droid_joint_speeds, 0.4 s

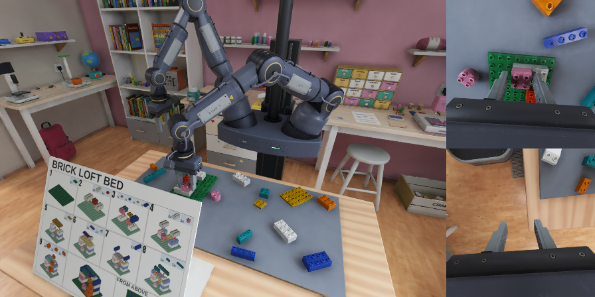R joints 49 7 3 122 -23 39 -118, 260 -441 130, 0 0 -100, 100 -1 0, 45. L joints -43 79 -7 53 -10 61 46, 494 -188 53, 0 0 -100, -1 -100 0, 42. Torso joints 541. Base. Camera 994 162 557, -79 -33 -51, -39 92 0

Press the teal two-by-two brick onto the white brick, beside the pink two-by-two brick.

[-0.13, -0.02, 0.04, 0.14, -0.11, -0.07, 0.28, 0.59, 0.02, -0.32, 0.00, 0.30, -0.03, 0.01, -0.11, 0.59, 0.000, 0.000, 0.000, 0.000]
